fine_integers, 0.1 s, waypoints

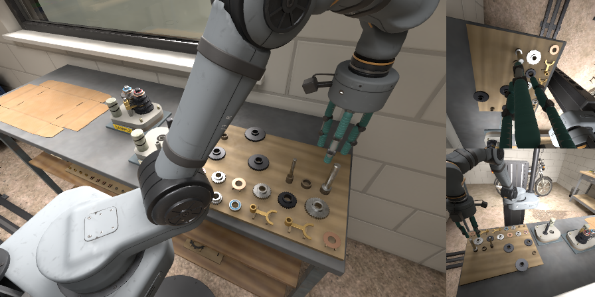R 466 -342 175, -1 1 -100, -60 -80 0, 48. Base. Camera 25 -278 557, 63 33 -70, 43 -90 -4
46580,-34158,17479,-29742,9948,255,4792,0,0,0

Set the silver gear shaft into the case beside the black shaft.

46727,-36994,16203,-29917,9920,91,4794,-6,-5,0
